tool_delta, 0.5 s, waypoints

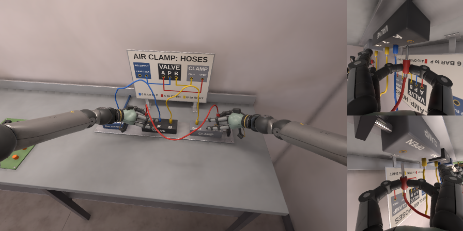R 223 617 596, -60 47 64, -73 -2 -68, 9, tips 0 -16 130, 23 77 146, 0 10 131, -23 77 145. L -136 629 619, 72 48 50, -56 -1 83, 9, tips 0 16 128, 23 -77 146, 0 -10 132, -23 -77 146. Base. Camera 742, 0 71 70, 100 0 0

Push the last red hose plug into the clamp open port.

R504501500500488500491t500511492i500500500m500483489r500500500 L500502504500498500491t500490494i500500500m500518489r500501501 B500501500
